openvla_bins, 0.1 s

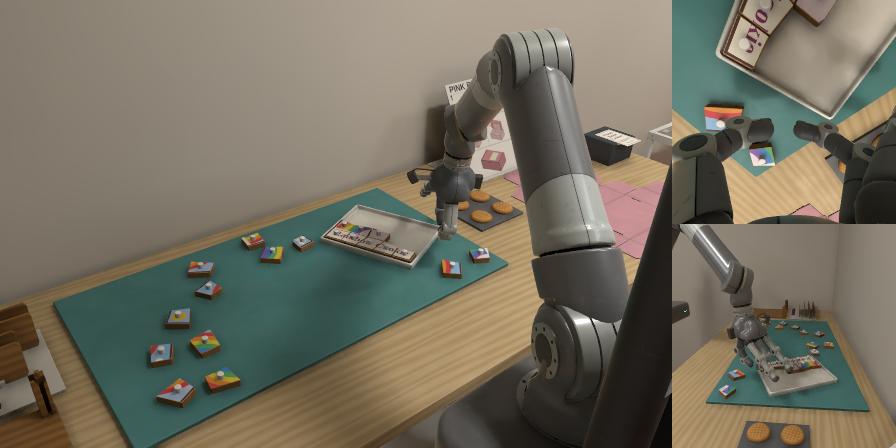R 247 8 1426, -8 79 61, 2 -61 79, 21, tips 0 -24 158, 30 124 157, 0 21 160, -30 124 157. Base. Camera 806, 0 -86 -51

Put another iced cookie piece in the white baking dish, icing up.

139 130 125 127 105 115 36 128 128 128 128 128 128 128 128 128 128 129 128 128 128 128
